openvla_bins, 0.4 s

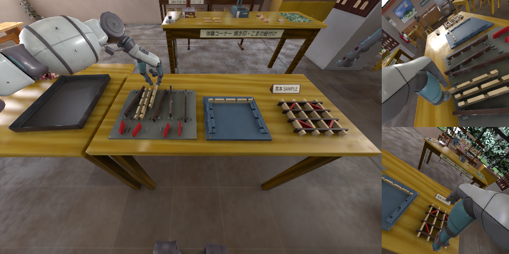R 465 -143 339, 0 61 79, 4 -79 61, 119, tips 21 -14 152, 30 130 154, 6 130 155. L -188 -233 656, 0 61 79, -99 10 -8, 4, tips 21 -40 153, 24 -75 155, 9 -54 93. Base. Head 3 52. Camera 420, 0 -61 -79

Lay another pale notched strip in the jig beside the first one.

128 128 128 128 128 128 255 128 128 128 128 128 128 128 128 128 128 136 139 128 128 128 9 128 128 128 128 128 128 128 128 128 128 128 128 128 128
